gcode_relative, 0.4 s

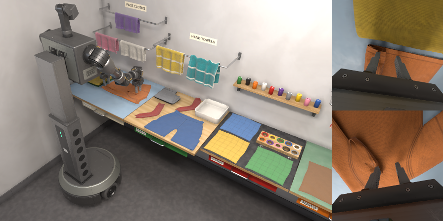R 599 -110 813, 0 0 -100, 100 0 0, 40. L 510 208 813, 0 0 -100, 100 0 0, 40. Base. Camera -948 -1467 2112, 67 45 -60, 58 -82 3

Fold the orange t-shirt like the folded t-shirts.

T1 G91 G1 X19.3 Y-0.2 Z18.6 A0.0 B-4.9 C0.0 S40.4
T2 G91 G1 X18.3 Y-0.4 Z18.8
